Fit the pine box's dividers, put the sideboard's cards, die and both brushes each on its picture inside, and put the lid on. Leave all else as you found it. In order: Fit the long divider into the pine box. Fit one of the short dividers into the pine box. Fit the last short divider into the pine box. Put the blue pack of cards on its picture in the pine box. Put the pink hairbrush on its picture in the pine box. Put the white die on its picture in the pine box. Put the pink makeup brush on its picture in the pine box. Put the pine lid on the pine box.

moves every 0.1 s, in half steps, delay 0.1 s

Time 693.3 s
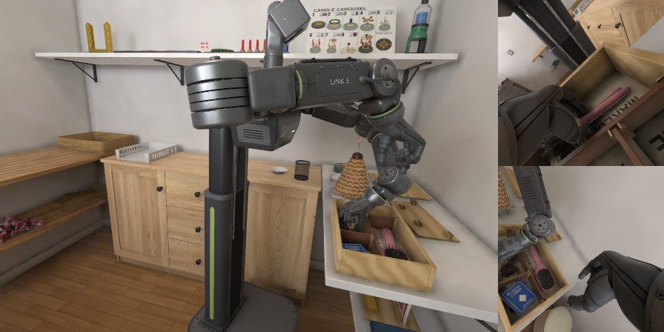C515 R578530378500600500599500514021t512516604i512562605m505537562r492534555l482533550e486495345 L586595433501600500596499473021t513478605i520444605m505444605r492466555l482467550e613514488

L500428503
L499400501e515440513
L497378503e517426520
L497366503e514406514
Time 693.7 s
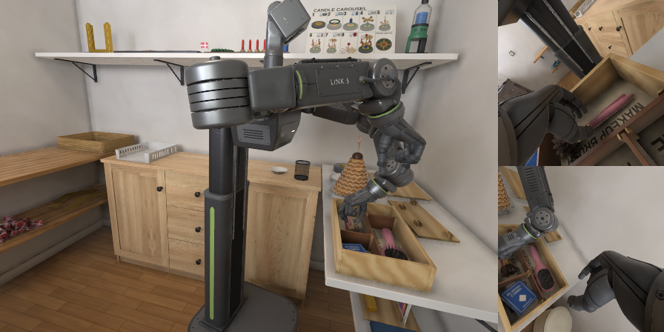C515 R578530378500600500599500514021t512516604i512562605m505537562r492534555l482533550e486495345 L586587433501600499596499473021t513478605i520444605m505444605r491466555l482467550e615510490

L499362504e508402514
L500364506t500502500i500498500m500497500e504404516
L505376511500494503500t500508500i500492500m500492500e504420527
L514392520500484503500t500513500i500487500m500487500e505434540
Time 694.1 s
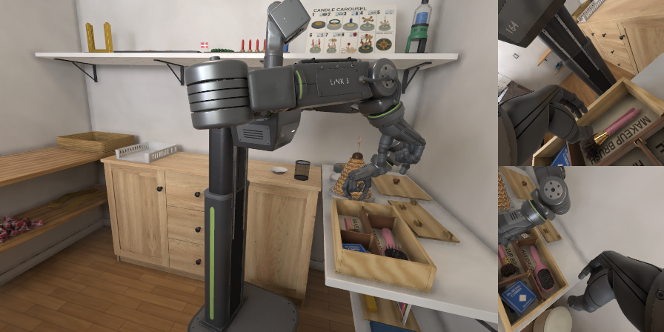C515 R578530378500600500599500514021t512516604i512562605m505537562r492534555l482533550e486495345 L586566433501600499596499473022t513478605i520443605m505443605r491466555l482467550e617495492

L531422540500466503500t500513500i500488500m500487500e512454572
L546450559500448500500i500492500m500492500e514468601
L560474573500434500500e512478625
L567488583500426500500e507488636
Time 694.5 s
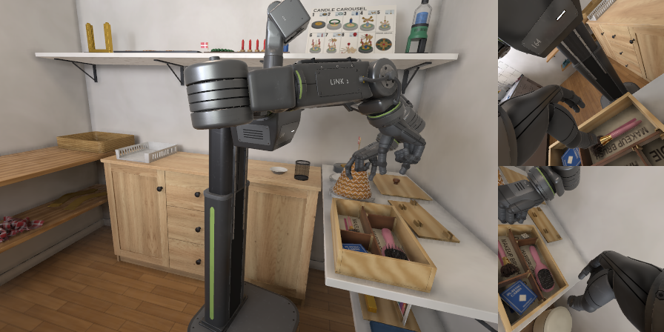C515 R578530378500600500599500514021t512516604i512562605m505537562r492534555l482533550e486495345 L590552437501600499599499487050t512492605i520430606m505429605r491466555l482467550e618486502

L570496586500422500500e497490640
L570498586500420500500e488496640
L571500587500420500500e478500638
L571500587500420503500e470500633
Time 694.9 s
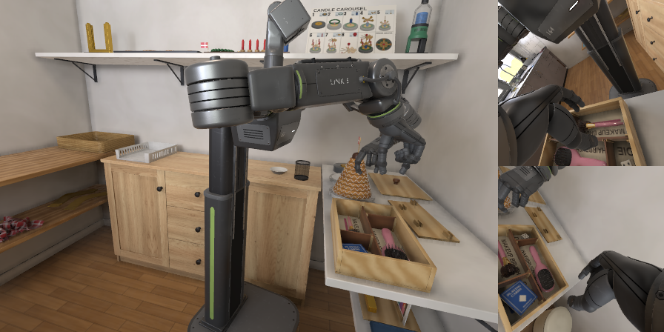C515 R578530378500600500599500514021t512516604i512562605m505537562r492534555l482533550e486495345 L599551448501600499598499522052t512493605i520428606m505429605r491466555l482467550e619483524

L571500587499420501500
L571500587500420500500
L570498586500420500500e450518615
L570498586500420500500e446526608
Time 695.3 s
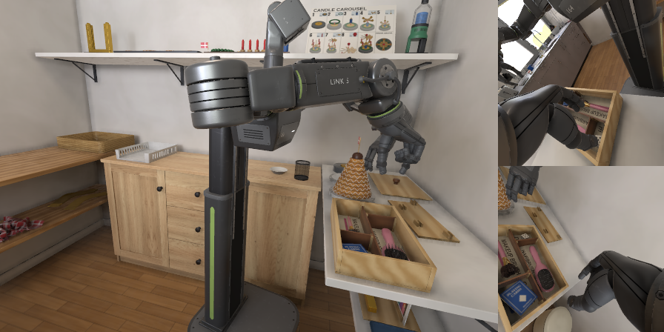C515 R578530378500600500599500514021t512516604i512562605m505537562r492534555l482533550e486495345 L612551463501600499576500565052t512493605i520428606m505429605r491466555l482467550e614484544

L570498586500420500500e442526601
L571500587500420500500e441530591
L572500586500420500500e441528580
L572500586500420500500e441528571
